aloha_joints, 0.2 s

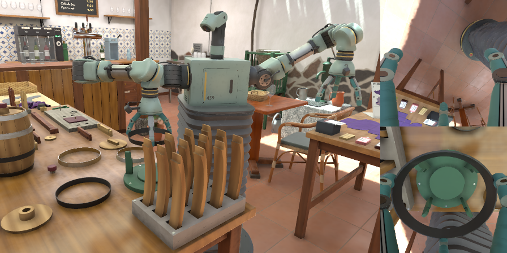R joints 108 74 -98 138 -118 114 26, 318 -327 191, 0 -1 -100, -100 0 0, 142, tips 0 -87 143, 77 45 142, -78 45 142. L joints -7 122 19 113 -89 104 -93, 351 405 332, 0 0 -100, 0 -100 0, 142, tips 0 82 147, 71 -41 147, -71 -41 147. Torso joints 371. Base. Camera 1328 -384 545, -94 19 -30, 19 98 3
[-0.120, 2.131, 0.325, 1.979, -1.560, 1.813, -1.622, 1.00, 0.000, 0.082, 0.147, 0.071, -0.041, 0.147, -0.071, -0.041, 0.147, 1.882, 1.296, -1.710, 2.405, -2.058, 1.982, 0.453, 1.00, 0.000, -0.087, 0.143, 0.077, 0.045, 0.142, -0.078, 0.045, 0.142, 0.371, 0.000, 0.000, 0.000]

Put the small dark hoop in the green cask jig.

[-0.121, 2.127, 0.323, 1.984, -1.563, 1.809, -1.618, 1.00, 0.000, 0.082, 0.147, 0.071, -0.041, 0.147, -0.071, -0.041, 0.147, 1.756, 1.297, -1.766, 2.511, -2.140, 1.840, 0.634, 1.00, 0.000, -0.069, 0.149, 0.053, 0.031, 0.151, -0.054, 0.031, 0.151, 0.373, 0.000, 0.000, 0.000]
